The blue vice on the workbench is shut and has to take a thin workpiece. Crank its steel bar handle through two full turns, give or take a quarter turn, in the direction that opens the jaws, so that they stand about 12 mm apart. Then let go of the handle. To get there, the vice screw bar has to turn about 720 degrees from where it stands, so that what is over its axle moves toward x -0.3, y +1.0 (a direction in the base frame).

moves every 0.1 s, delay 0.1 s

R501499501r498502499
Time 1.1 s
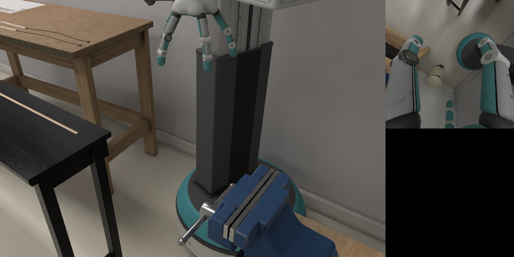C533 R501568438500600500581500559158t500410647i585472647m553573647r447573647l415472647e543433496

Rr493509494
Rr492511493
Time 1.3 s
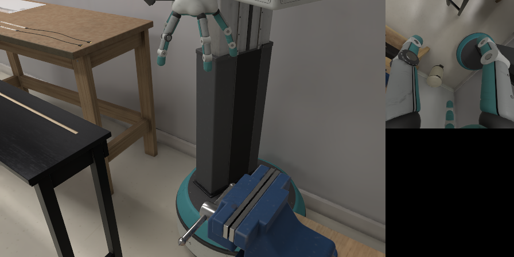C533 R501568438500600500581500559158t500410647i585472647m553573647r446574646l415472647e543433496

R500500500r492511493
Rr493510492
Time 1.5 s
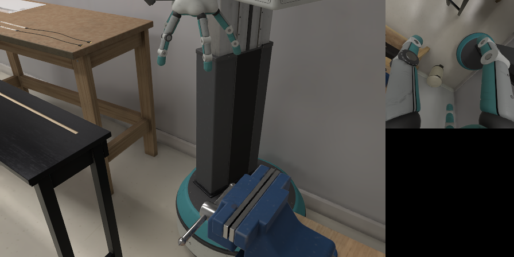C533 R501567438500600500581500559158t500410647i585472647m553573647r441581641l415472647e543433497

Rr494508493
Rr495507494
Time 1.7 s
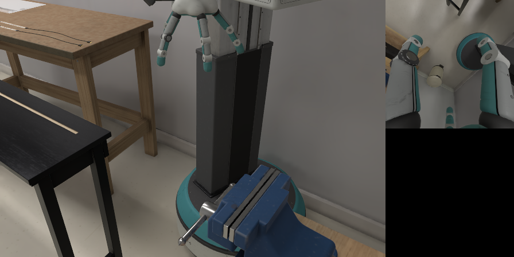C533 R501568438500600500581500559158t500410647i585472647m553573647r437587637l415472647e543433496

Rr495507493
hold
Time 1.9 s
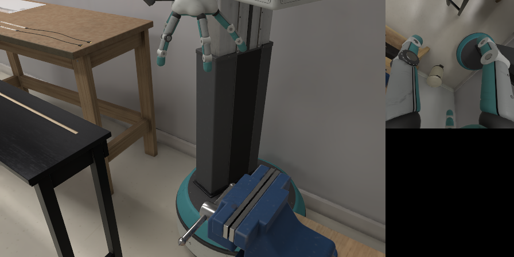C533 R501568438500600500581500559158t500410647i585472647m553573647r433591633l415472647e543433496

hold
hold
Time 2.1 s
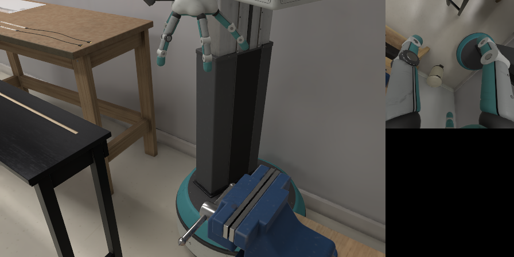C533 R501568438500600500581500559158t500410647i585472647m553573647r431594630l415472647e543433496

hold
R501499501
R501498501
hold
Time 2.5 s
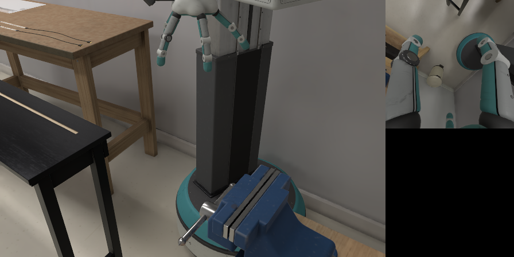C533 R501568438500600500581500559158t500410647i585472647m553573647r431595629l415472647e543433496

R501499501
hold
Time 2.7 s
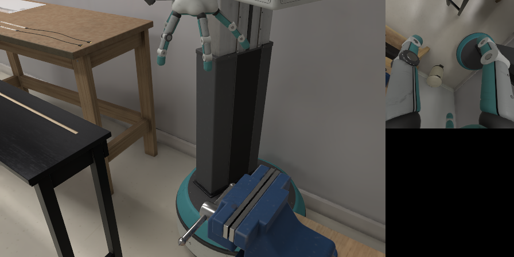C533 R501567438500600500581500559158t500410647i585472647m553573647r431595629l415472647e543433497

hold
R499503496499502499500
R497510488498505497500
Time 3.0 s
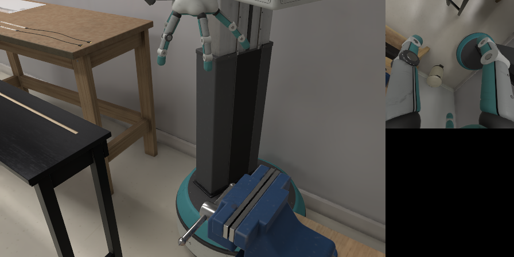C533 R501567438500600500581500558158t500410647i585472647m553573647r431595629l415472647e543433497

R494517478497508494500
R492524470495511492500
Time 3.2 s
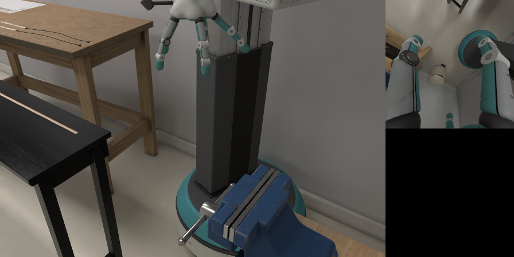C533 R501570434503600498584498555158t500410647i585472647m553573647r431595629l415472647e541434494

R491529464494513491500
R491531460493514490500
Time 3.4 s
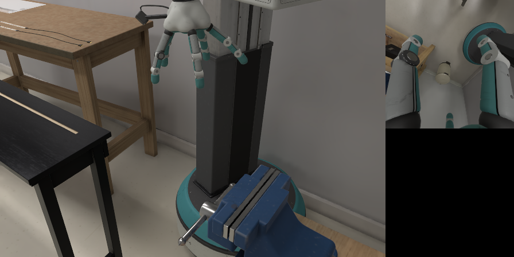C533 R499576427509599494588495547158t500410647i585472647m553573647r431595629l415472647e536438489

R490532458493515490500
R490533458493515490500
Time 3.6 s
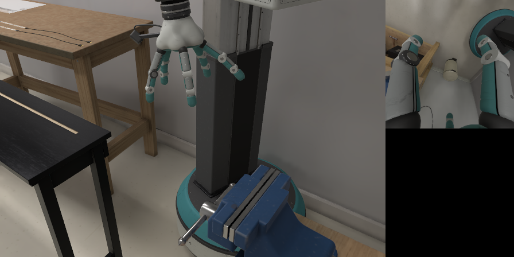C533 R497583418516598488592490538158t500410647i585472647m553573647r431595629l415472647e531445482

R490533458492516489500
R490532459492516489500
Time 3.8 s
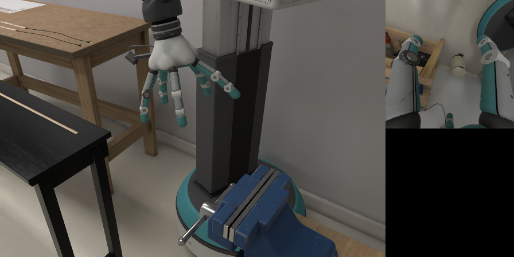C533 R495590408522596482595484528158t500410647i585472647m553573647r431595629l415472647e525453476

R490532459492516490500
R491533458492516490500
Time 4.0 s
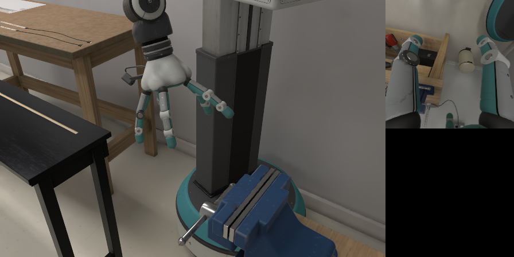C533 R493597399527593474596477518158t500410647i585472647m553573647r431595629l415472647e520462471

R492531461493514490500
R492527465494513491500
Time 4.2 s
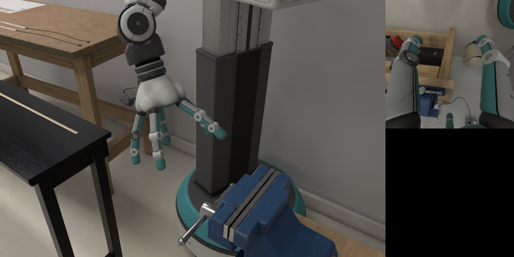C533 R491604390531589467595470508158t500410647i585472647m553573647r431595629l415472647e516472467

R493521472495511493500
R496515480496508495500
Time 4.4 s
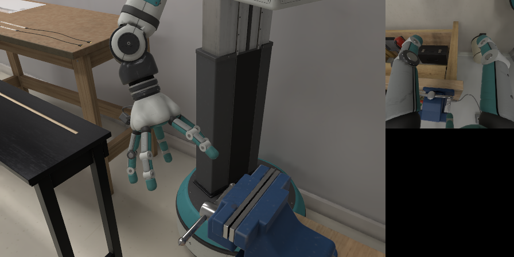C533 R489610383533586461593464501158t500410647i585472647m553573647r431595629l415472647e514481464

R498508489497505498500
hold
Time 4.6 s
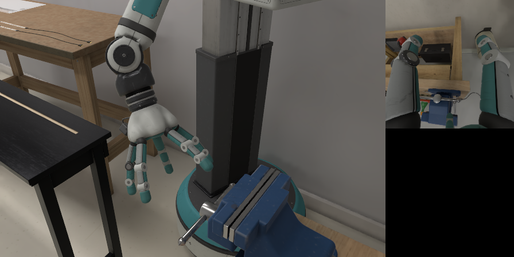C533 R488613379534584457592461497158t500410647i585472647m553573647r431595629l415472647e512487462

R500499500
hold
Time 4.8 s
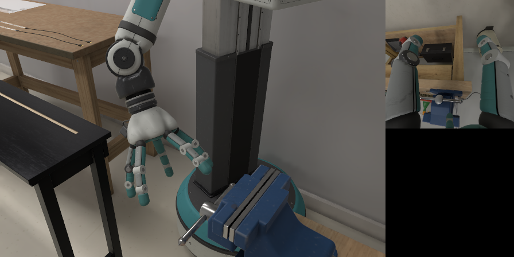C533 R488613378533584456592461496158t500410647i585472647m553573647r431595629l415472647e512488462

hold
R505500498
R511501493
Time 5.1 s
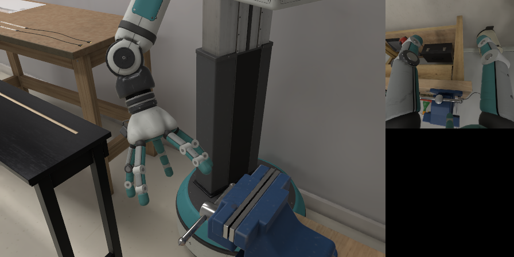C533 R488613378533584456592462497158t500410647i585472647m553573647r431595629l415472647e512488462

R517503490500500499500
R518503490
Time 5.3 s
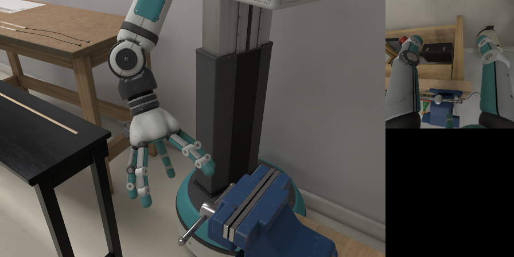C533 R490614377533584456592461497158t500410647i585472647m553573647r431595629l415472647e513489461

R517505494501500499500
R516507497
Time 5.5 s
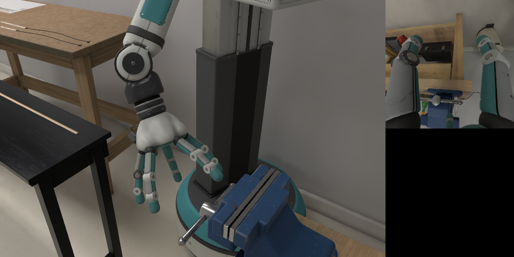C533 R494615374534583456592461496158t500410647i585472647m553573647r431595629l415472647e515489459

R512511500501500500500
R508514503501500499500
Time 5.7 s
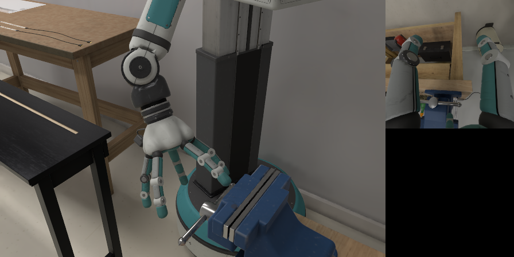C533 R497616373534584457592460496158t500410647i585472647m553573647r431595629l415472647e516490458

R503519503
R500523501
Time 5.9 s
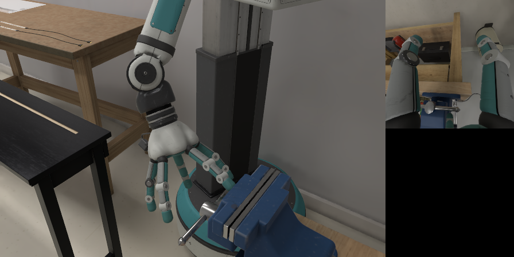C533 R499620374535584458591460496158t500410647i585472647m553573647r431595629l415472647e517492457

R495529496498500502500r502498502
R489533488497500503500
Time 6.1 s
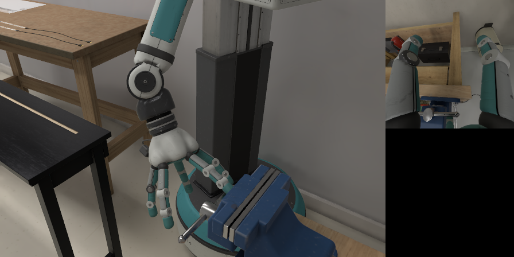C533 R499624374536583458591459496158t500410647i585472647m553573647r430597627l415472647e516496457

R482530477495500505500r501496503
R475523468493501507500r500495503
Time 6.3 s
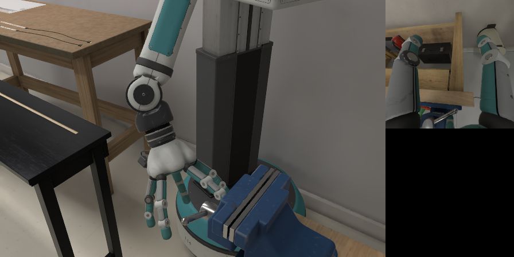C533 R497631371535583456592460498158t500410647i585472647m553573647r431598627l415472647e515504456

R471510463492502508500r498493503
R469496461492502508500r496492503
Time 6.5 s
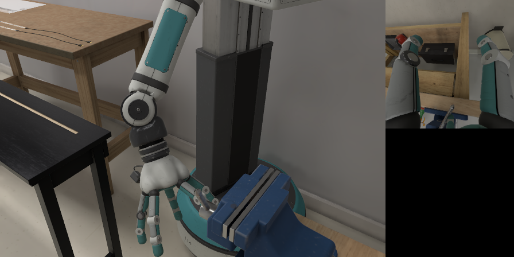C533 R492636365532581451593464501158t500410647i585472647m553573647r432598628l415472647e515515456

R472481465492502507500r496491503
R476468471493503505500
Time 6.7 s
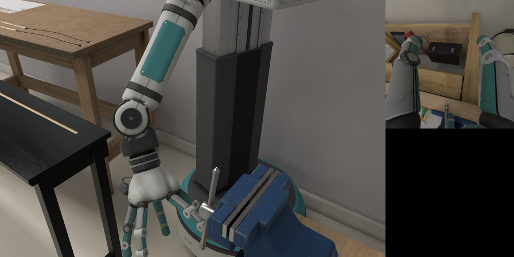C533 R486636357528580446595470504158t500410647i585472647m553573647r433596629l415472647e515524457

R484457481496503503500r493495500
R494452493r490500496
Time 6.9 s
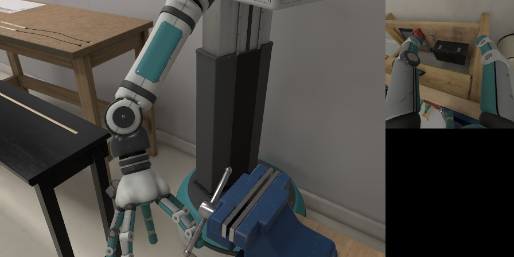C533 R481631350524578442596474505158t500410647i585472647m553573647r435590634l415472647e515526457

R505452507502502498500r491503494
R515457520505502496500r493508492
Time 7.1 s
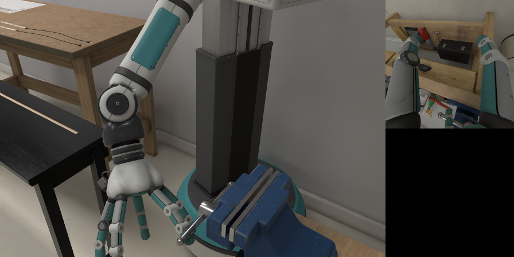C533 R479622349522578441597475504158t500410647i585472647m553573647r434584637l415472647e515518456

R523467530507501494500r498513492
R528479538508500492500r500515492
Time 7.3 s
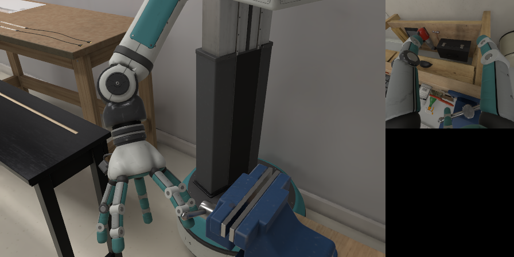C533 R481614352523579443596473502158t500410647i585472647m553573647r432581638l415472647e515504456

R531495541509499492500r500515492
R531509541509498493500r500515491
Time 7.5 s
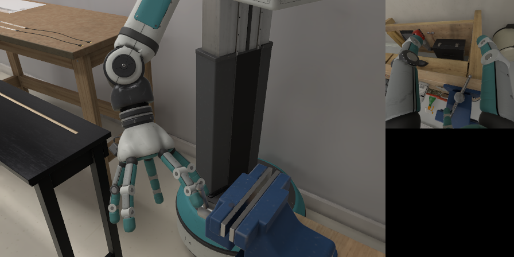C533 R486610360526581448595468498158t500410647i585472647m553573647r431582637l415472647e516494457

R527523534507497494500r500514491
R520534526505497496500
